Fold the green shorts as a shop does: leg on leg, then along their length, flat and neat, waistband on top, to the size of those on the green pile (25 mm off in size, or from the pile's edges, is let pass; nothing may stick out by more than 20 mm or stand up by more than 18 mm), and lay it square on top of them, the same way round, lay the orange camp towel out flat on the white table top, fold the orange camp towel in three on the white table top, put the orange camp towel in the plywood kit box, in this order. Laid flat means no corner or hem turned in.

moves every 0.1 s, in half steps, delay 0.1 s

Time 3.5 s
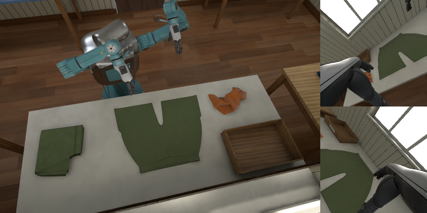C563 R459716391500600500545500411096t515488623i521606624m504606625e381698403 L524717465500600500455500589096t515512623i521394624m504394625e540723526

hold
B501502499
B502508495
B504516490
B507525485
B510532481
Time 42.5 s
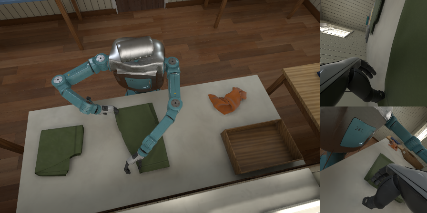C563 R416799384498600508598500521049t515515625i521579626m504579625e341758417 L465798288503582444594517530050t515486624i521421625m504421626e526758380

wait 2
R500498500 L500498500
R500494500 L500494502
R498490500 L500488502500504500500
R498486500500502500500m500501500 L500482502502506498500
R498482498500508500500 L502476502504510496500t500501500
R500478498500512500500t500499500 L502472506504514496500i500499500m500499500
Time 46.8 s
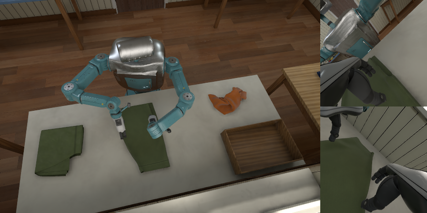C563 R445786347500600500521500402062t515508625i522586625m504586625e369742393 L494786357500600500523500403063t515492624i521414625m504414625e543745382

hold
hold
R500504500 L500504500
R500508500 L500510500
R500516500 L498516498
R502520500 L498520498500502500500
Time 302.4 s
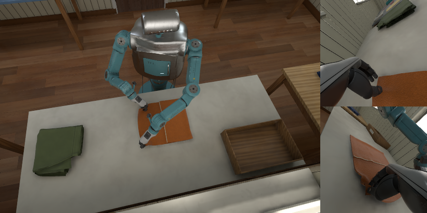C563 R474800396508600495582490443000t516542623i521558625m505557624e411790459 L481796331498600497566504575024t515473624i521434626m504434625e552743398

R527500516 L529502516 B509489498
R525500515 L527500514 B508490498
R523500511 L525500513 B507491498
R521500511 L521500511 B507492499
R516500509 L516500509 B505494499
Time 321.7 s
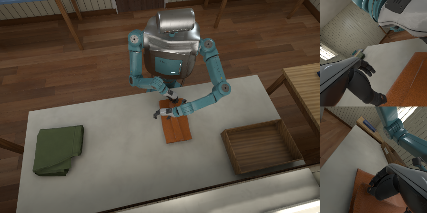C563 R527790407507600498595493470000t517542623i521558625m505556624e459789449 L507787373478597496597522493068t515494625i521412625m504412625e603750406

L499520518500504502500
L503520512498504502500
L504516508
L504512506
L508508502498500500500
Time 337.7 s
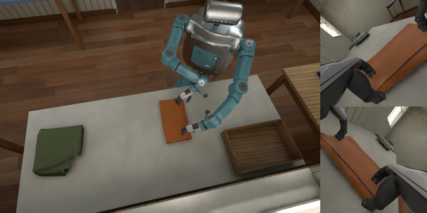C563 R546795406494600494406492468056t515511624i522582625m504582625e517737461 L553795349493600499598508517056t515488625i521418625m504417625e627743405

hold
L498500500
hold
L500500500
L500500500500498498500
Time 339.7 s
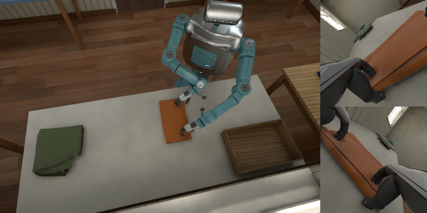C563 R545800406494600494405492468050t516515624i521581625m504581624e517740462 L552800351496600492595506532051t515485624i521420625m504419625e633746404

R496506500500500500500t500501500i500498500m500499501e498514504 Lt500499500i500502500m500502500
R496508498t500503500i500497500 L496508498t500497500i500502500m500501500
R496508498t500509499i499492499m500496500 L498508498500500498500t501486498i500511499m500505500
R496508498500500500500t500501501i500497501m500497501 L496508498500500500500t502474494i499518497m500509499
R494508498t500501501i500496501m500496501 Lt502471491i499521495m500510498
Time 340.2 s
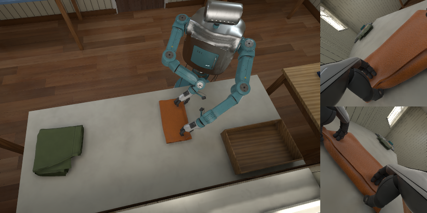C563 R544800405493600493405491469039t516522624i521576625m504576624e517741462 L551800350496599491595507532036t516476623i521426625m504424624e631746405

R496506500t500499500i500499500m500501501 L498508498t502479493i499518495m500510498
R496508500502500500500t501514497i500491498m500497500 L498508498t501491498i500511498m500507499
R496508500t502526493i499484496m500493499 L496506498500500500500t499500502i500505500m500504501
R496508498t502530490i499481495m501491498 Lt499501502
R496508498500498500500t502522492i499484496m501491498 L496508498t499502502i500503500m500502501
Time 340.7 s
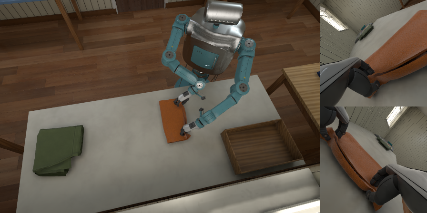C563 R543800405491599493406490469016t517537621i521565624m504571624e517741462 L550800350495599491594508532008t517460620i521439623m504435623e630746405

R496508500t501515494i500486496m500490498 L496508498t499502501i500502500
R496508500m500491498 L496508498500500500500t499505502i500498501m500499501
R496508498502500500500t501515494i500485495m500491498 L496508498t499509503i501495502m500499502
R496508498m500491498 L494508498500502502500t499510503i501494503
R496508500500500500500t500516494i499485495 L494508498t500503501i501495502m500498501
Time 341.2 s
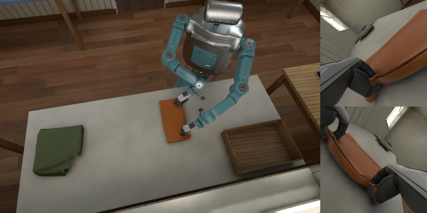C563 R542800404490599493406488468008t518542620i521563624m504567624e517741462 L549800350494599490594509532015t515468624i521440624m504436624e629746405

R494508500t500517493i499484495m501491498 L494508498t501490498i500502500m500501500
R494508500500500502500 L494508498500500500500t502479493i499509497m500505498
R492508498t500518492i500483494m501491497 L494508498t503472489i499514494m500508497
R492508498500502502500i500483494m500491497 L496508498500500502500t503474489i499515494m500508497
R492508500500502502500
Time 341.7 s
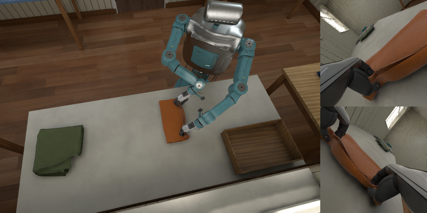C563 R541800404489599492406487468006t518542621i521562624m504564624e517741462 L547800349492599490594510531006t515462623i521442624m504440623e628746406

Rt500519492i499482493 L498508498t503476489
R496508500 Lt503475489i500516494m501507498
Rm501491497 Lt503475488m501508497
hold
Rt500520491 Lt503474488i498517493m500509497
Ri498481493
hold
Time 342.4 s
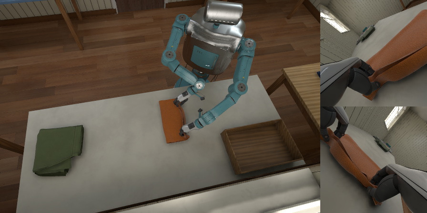C563 R541800404488599492406486469005t519542621i522562625m504563625e517741462 L547800349491599490594511531005t516461623i522442624m505440624e628747406

Li499517493
Rm500491497 Lt503473488
hold
Lm501509496
R496510502502500500500i500480492m500491496 Lt504473487i500518492
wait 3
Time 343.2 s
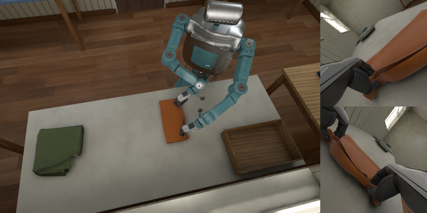C563 R541800404487599492406485469005t519542621i523562625m504562625e517741462 L547800349491599490594511531004t517461623i523443625m505441624e628747406

R498502500t499521490 L500502502
R498492500 L500492502
R498484500 L500484502
R498474502 L500474502
R498468502 L500468500
R500464500500500502500 L498464500500500502500
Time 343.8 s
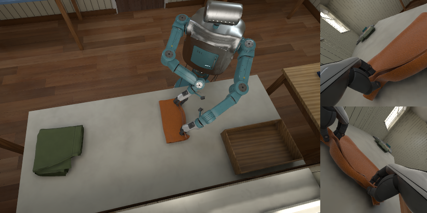C563 R541796404488599492406486469005t519542621i523562625m504562624e516739462 L547797349492599490594511531004t517461623i524443625m505441624e629745405

R500462498 L500462500500502504500
R502460500500500504500 L502458500500502504500
R500456500500502504500 L502454498500502504500e512476493
R500452500500502504500 L500452500500502504500
R500450500500500504500 L502452500500500504500
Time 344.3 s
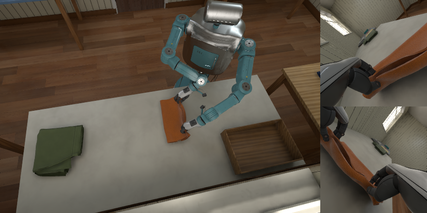C563 R540786404485599492406484469005t519542621i523562625m504562624e516733462 L547786349489599490594514530004t517461623i524443625m505441624e632741403

R498450500502496506500 L504450500500498506500
R496448500500494506500 L506448500500496508500
R492448500500494506500 L508448502500494506500
R490448497500494506500i497480492 L508448500500494506500
R488450493500492508500e496452506 L506448498500494506500t502473487
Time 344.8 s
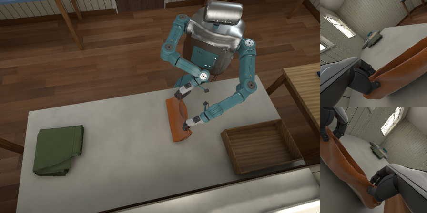C563 R539772404481598491408479467005t520542621i523562625m503562624e515724462 L548772349484598489593518533004t517461623i524443625m505441625e637736402

R492468496 L502468498502496504500
R496488500m501491497
hold
hold
L502500500
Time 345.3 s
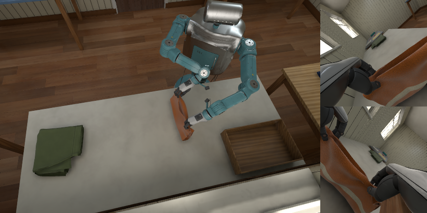C563 R538766403478597490410476463004t519542621i520563625m504561625e514718462 L549765349482598489591521535004t517461623i524442625m505441625e639733401

Rt500521490i500479492
hold
Rm501491496
hold
Rt499522490
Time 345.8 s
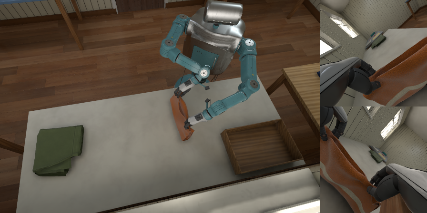C563 R538765403478597490410476463004t520542621i522562626m504561625e514718462 L549765349482598489591521535004t517461623i524442625m505441625e639733401

hold
hold
hold
Ri497478491
hold
hold
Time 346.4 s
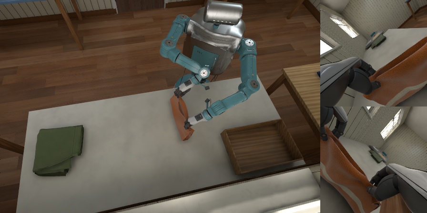C563 R538766403478597490410476463004t519543622i520563626m504561625e514718462 L549765349482598489591521535004t517461623i524442625m505441625e639733401

Rm501490496
Rt501522489
hold
Rm500491496
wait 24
R490478493500496502500e498468506 L500478498498496504500
R483456489500490506500e495438514 L500454496498490508500
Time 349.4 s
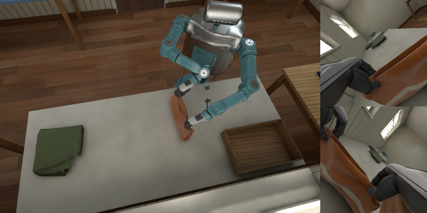C563 R537765403478597490410476463004t518542622i518562625m503560625e514718462 L549765349482598489591521536004t517461623i524442625m505441625e639733401

R477444489498488508500e495424520 L502442494498488508500
R475446487498488508500e495432522 L500446494500488508500i496518492
R471448482500488506500e491446522 L498450492500488508500
R469450482500486508500 L499450490497488510500
R469450482498486508500 L498452492497488510500
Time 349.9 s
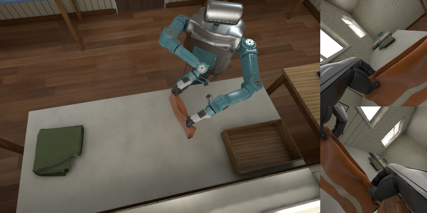C563 R531751399473595487417470454003t519543622i518562625m503560625e513702467 L549751347476596485585528545004t516460623i523442625m505441625e641728401

R469452480498484508500 L498454492498486508500
R465456478498484508500 L499456490498484508500e502474500
R463460476496484508500 L496460492496484508500
R463464476496484508500 L494462492496486508500
R463466474496484508500 L494466492496486508500m500510496
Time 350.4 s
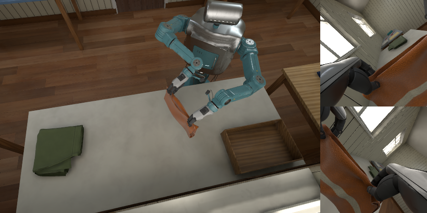C563 R521740393469593480426463443003t519543622i518562626m503560625e508696472 L548740344471593479576536554004t515460623i523442625m505440625e642722401

R463470474496484506500 L492470492496484508500
R463474474496484506500 L492476492496484508500
R463480472496482506500 L492482494496484508500
R463488472496482506500 L492486494496484508500t504473487i497519492
R463494472496484506500 L490494493496484506500
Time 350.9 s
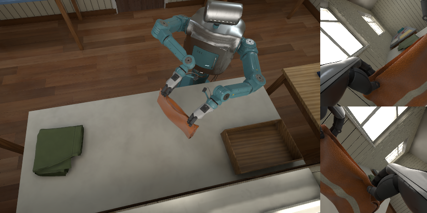C563 R512733386467590472438457434002t520543621i518562626m503560625e502695476 L546733342468590471565543563004t515460623i523442625m505440625e640720401

R466498470496484506500 L490498493496484506500
R464500470496484506500 L490502493496484506500m500511495
R465502472494484506500 L490502493496486504500
R467500472494484504500 L488500495496486504500
R467500472496484504500 L488498495496486504500
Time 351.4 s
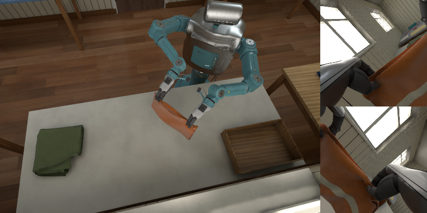C563 R502732378468588464450452428002t521544621i518563626m503559625e497698478 L543732340469588464554548570004t513460623i521442625m504440625e638720401

R469500472496486504500 L490500495496486504500
R471500474496486504500 L490500495496486504500
R473500477496486504500 L488500497496486504500e482494503
R473500477496488502500 L490500497496488504500
R477500477498488502500 L490500497498488502500
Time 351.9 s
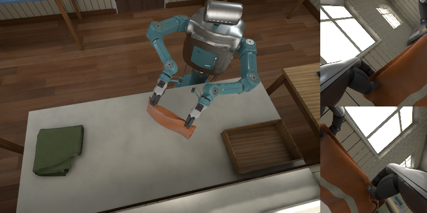C563 R495733370470585457462448423002t521544621i517563626m503559625e494701479 L540732339471585457543552574004t513460623i521442625m504440625e633720402

R481498479498488502500 L492500498500488500500
R481500481498490500500t498521490 L492500498500490500500
R481500483498492500500 L492500498498492500500
R487500485500492500500 L494502498500492500500
R491498487500494500500 L494500500500494500500
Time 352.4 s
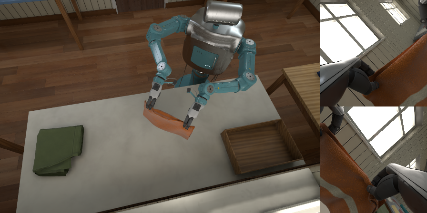C563 R490733365474585454469448421001t522544621i517563626m503559625e494704478 L538733338474585454536553577004t513460623i521442625m504440625e628720403

R494498494498496500500i502477491m501492496 L496498500500496500500
hold
hold
hold
hold
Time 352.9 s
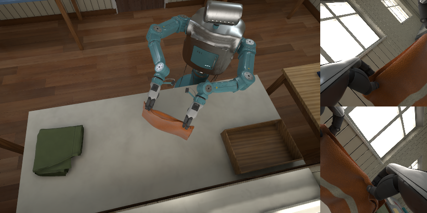C563 R489732364475585453471447420001t521544621i516563626m504559625e494705478 L538732338475585453534553578004t513460623i521442625m504440625e626720404

R498500500
hold
hold
hold
hold
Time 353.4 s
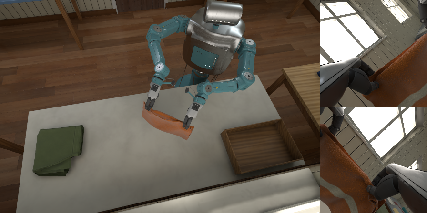C563 R489732364475585453471447420001t521544621i516563626m504559625e494705478 L538732338475585453534553578004t513460623i521442625m504440625e626720404

hold
hold
hold
hold
hold
hold
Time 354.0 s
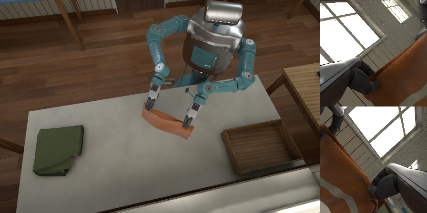C563 R489732364475585453471447420001t521544621i516563626m504559625e494705478 L538732338475585453534553578004t513460623i521442625m504440625e626720404

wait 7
B500501506
B500503518
B499506533
B498509546
B497511557
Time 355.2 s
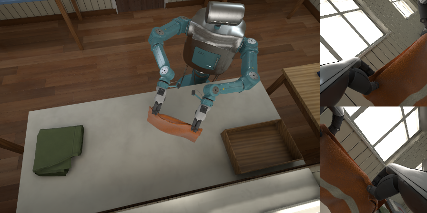C563 R502733355479585451477447418001t522544621i516563626m504559624e498705472 L553733333479585452528553580004t513460623i521442625m504440625e633720405

B496512565
B496513569
Ri504477491 B496514570
B497513568
B497512563
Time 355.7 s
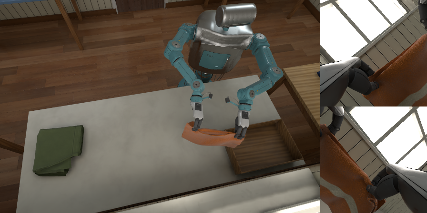C563 R556732333492585448498447415001t524544621i519563626m504558624e521705446 L611732325491585448507553585004t512460623i521442625m504440625e669720414

B497511555
B498509544
B499506531
Rt493522490 B499503516
B501501509
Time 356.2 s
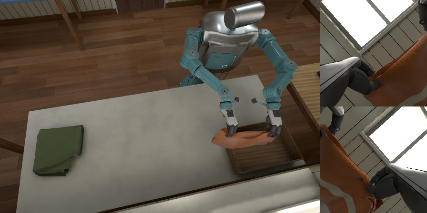C563 R595732327500585447513447416000t526544621i522562626m504557624e544705430 L651732327500585447492553585004t511460623i520442625m504440626e695720427

B507504518
Rt493522489i498476490m500493497 B513509536
B517514550
L508502498 B519515554
B517513548
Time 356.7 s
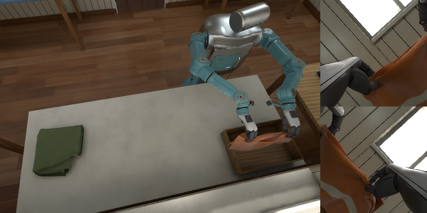C563 R624733319507585447523447418000t528544622i525562626m504556623e558705417 L679733327507585448482553583004t511460623i520443625m504440626e709720431

Rt491523489 Li499519492 B512509534
B505504516
hold
hold
hold
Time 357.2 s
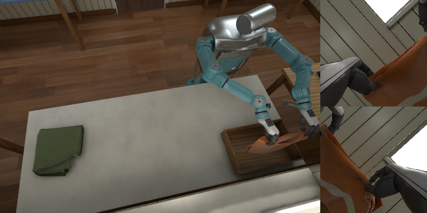C563 R644732316511585448530447421000t529544622i526561626m504555623e574705406 L699732329511585448475553581004t510460623i517443625m504440626e723720436

hold
hold
hold
hold
hold
